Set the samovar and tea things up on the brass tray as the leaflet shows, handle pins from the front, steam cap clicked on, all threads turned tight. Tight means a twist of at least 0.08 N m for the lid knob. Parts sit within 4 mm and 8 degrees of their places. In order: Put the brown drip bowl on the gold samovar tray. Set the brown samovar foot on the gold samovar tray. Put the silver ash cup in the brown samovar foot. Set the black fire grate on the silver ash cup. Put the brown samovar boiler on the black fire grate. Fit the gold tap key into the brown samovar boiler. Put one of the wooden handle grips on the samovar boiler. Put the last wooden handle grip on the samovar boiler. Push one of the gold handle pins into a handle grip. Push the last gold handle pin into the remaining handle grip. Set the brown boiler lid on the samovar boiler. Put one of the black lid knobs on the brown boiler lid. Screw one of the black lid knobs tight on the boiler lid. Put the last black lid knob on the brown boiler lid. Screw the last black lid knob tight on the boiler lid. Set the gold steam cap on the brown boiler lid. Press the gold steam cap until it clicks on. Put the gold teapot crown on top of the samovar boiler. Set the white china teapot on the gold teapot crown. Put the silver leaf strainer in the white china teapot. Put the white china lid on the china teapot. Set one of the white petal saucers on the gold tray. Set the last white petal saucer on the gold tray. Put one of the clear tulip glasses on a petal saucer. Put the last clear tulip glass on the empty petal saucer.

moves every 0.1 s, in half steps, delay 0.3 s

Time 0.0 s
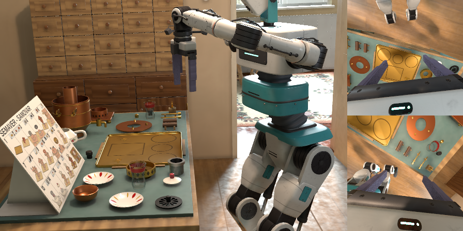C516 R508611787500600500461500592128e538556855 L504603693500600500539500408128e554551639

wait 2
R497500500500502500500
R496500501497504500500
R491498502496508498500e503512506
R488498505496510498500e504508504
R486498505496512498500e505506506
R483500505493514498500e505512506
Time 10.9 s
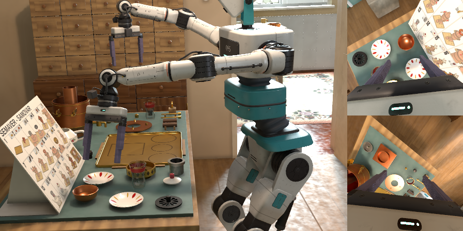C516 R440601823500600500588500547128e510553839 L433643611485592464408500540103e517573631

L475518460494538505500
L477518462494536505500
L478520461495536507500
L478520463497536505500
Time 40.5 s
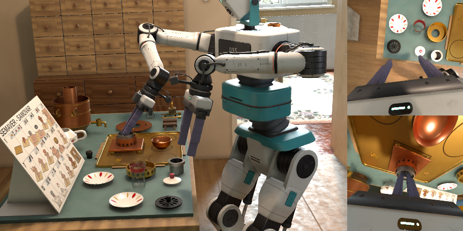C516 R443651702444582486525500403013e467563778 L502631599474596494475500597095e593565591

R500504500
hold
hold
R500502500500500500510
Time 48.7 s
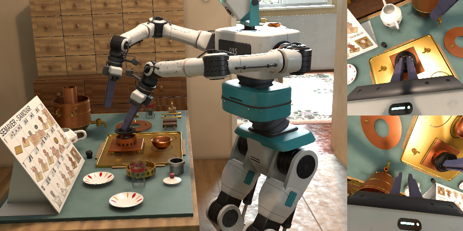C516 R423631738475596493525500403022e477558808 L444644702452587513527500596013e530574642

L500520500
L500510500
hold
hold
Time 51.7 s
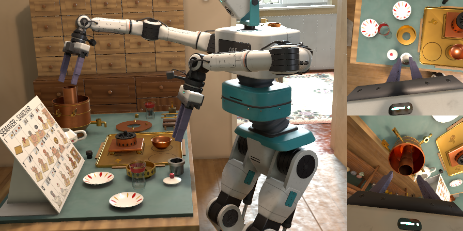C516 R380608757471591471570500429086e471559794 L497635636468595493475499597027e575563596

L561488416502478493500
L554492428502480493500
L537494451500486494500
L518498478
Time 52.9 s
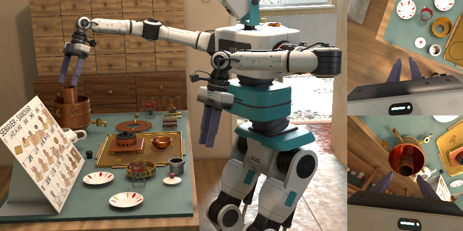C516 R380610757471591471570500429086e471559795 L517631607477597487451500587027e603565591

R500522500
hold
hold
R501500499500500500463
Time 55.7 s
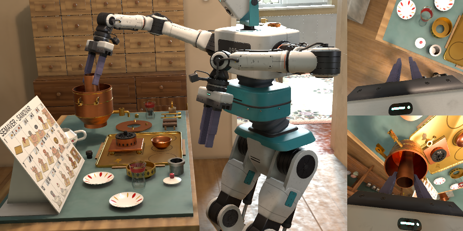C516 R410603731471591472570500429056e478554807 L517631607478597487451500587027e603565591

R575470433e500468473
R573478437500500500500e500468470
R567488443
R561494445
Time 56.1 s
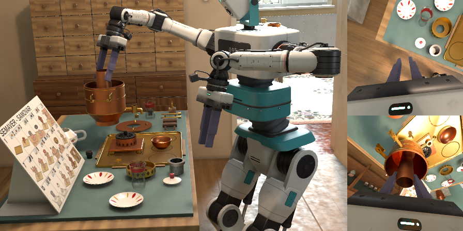C516 R425597717471591471570500429056e478550804 L517631607478597487451500587027e603565591

R552504453
R542508463
R525504480
R510494493
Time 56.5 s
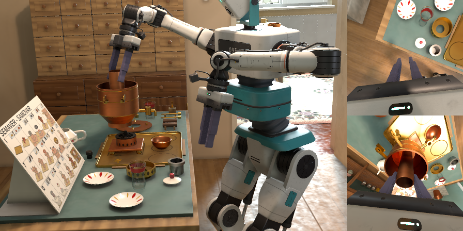C516 R439597704471591472570500429056e477544797 L517631607478597487451500587027e603565591

hold
hold
hold
hold
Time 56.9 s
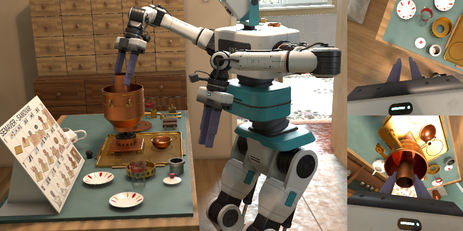C516 R443599700471591472570500429056e476543793 L517631607478597487451500587027e603565591

hold
hold
R504490502
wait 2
R501492501
R501500501
R501512501
R503526503499502501500
R501534501
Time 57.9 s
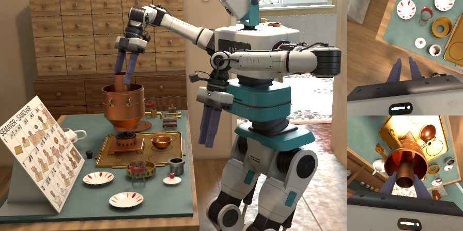C516 R443598701471591472570500429056e476543793 L517631607478597487451500587027e603565591

R504532502e497508503
R504522502e499504499
R503506500e500502500
R501498501
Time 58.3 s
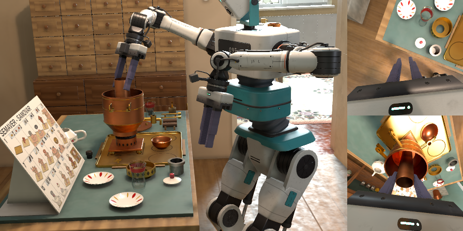C516 R443605701470591471570500428056e476546795 L517631607478597487451500587027e603565591

hold
hold
hold
L514498482503500492500
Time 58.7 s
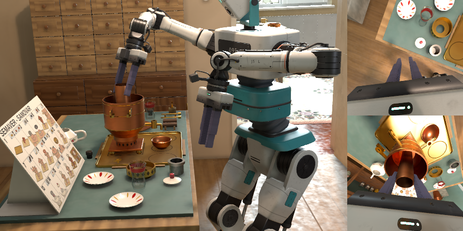C516 R443609701470591471570500428056e475547794 L517631607478597487451500587027e603565591

R503500500500500500524 L528496462509500484500
L536496444514500480500e508496500
R503496500 L540502437514500477500e503496500
R501474501 L540504446511500479500
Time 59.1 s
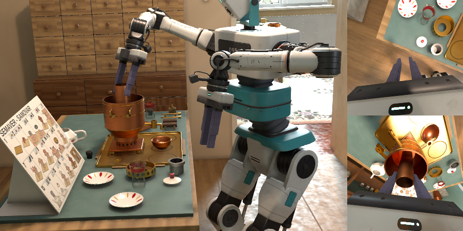C516 R443609701470591471570500428056e475547794 L519631605482598489451500587027e603565591

R500454503 L535504461508500482500
R501440501501496499500 L521502479
R505436506503492497460
R517444531507482493460
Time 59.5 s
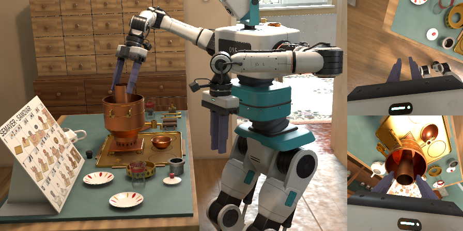C516 R443605701470591471570500428080e475546794 L527631593497600499451499587027e604565591

R528458555512474489460 L500498500500500500500
R526484562510472491500e513504539 L500498500
R520504552509476492460
R511510530507486496478
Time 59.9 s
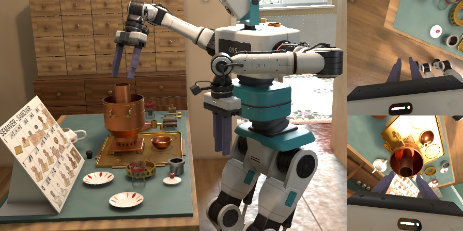C516 R446592705476593472576500436078e477543795 L529631591500600500451500587027e604565591

hold
hold
hold
hold
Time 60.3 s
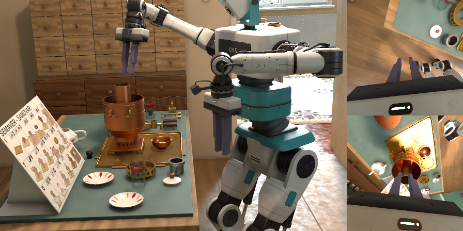C516 R449592714484595474585500447024e479544802 L529631591500600500451500587027e604565591

hold
hold
hold
R497502500
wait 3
B500500499
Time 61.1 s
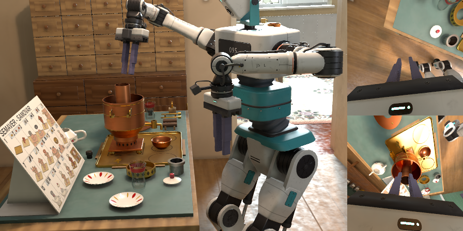C516 R449592714484595475585500447024e479544802 L529631591500600500451500587027e604565591

B500500492
B500500479
R500500503 L499500501 B500500465
L497500503 B500500452
R500500503 B500500441
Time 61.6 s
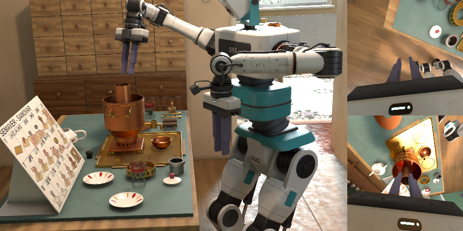C516 R449592715484595475584500446024e480544803 L528631592500600500452500587027e603565590

L499500501 B500500433
R500500503500502500500 B500500429
B500500428
B500500430
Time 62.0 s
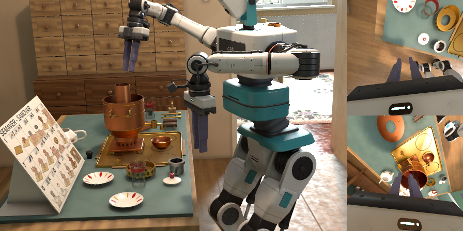C516 R449592734480595477576500435024e491544817 L510631601500600500464500593027e584565589

B500500435
B500500443
R500500497 B500500454
B500500467
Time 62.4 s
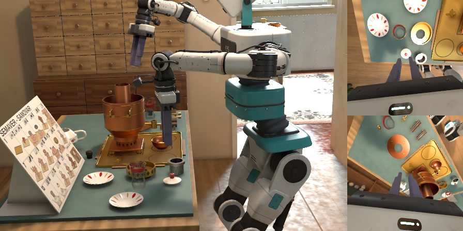C516 R454592763476595482560500420024e513545835 L484631620500600500485500599027e555565592

L500500497 B500500482
R499500499
R499500496500498500500 L502500496
L501500499
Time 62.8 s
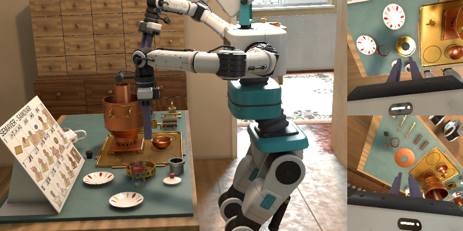C516 R460593782473595486547500412024e530544844 L470631635500600500499500600027e535565598

hold
R500500503
hold
hold
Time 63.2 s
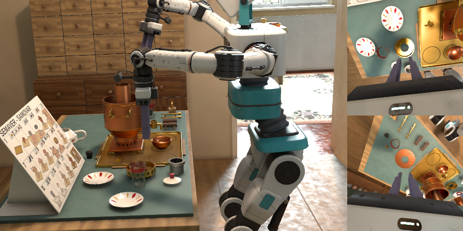C516 R461593782473595486547500412024e530544844 L470631636500600500500500600027e535566598

hold
R515526519502488496500
R531554537505476493500
R538572552506468492500
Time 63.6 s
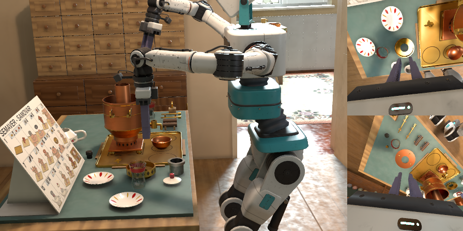C516 R461593782473595486547500412024e530545844 L470631636500600500500500600027e535566598

R541578557506464492500
R541580557508464491500
R538576555509464492500
R533564549509462492500
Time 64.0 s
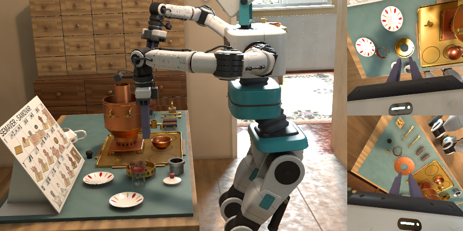C516 R467604791481597485563500422024e534551850 L470631636500600500500500600027e535566598

R527554543509462492500
R525548540510464493500e512512508
R526548541509464495500e516514509
R530550546509462498500e525520513
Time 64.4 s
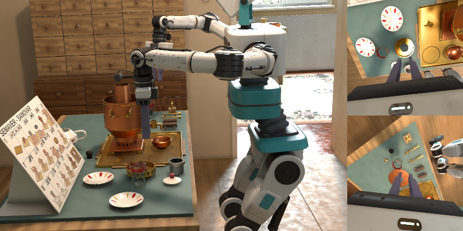C516 R475620802490599487582500443024e541560856 L470631636500600500500500600027e535566598

R535560554510462496500
R539564559510462496500
R539566562511464498500
R537562556510468499500
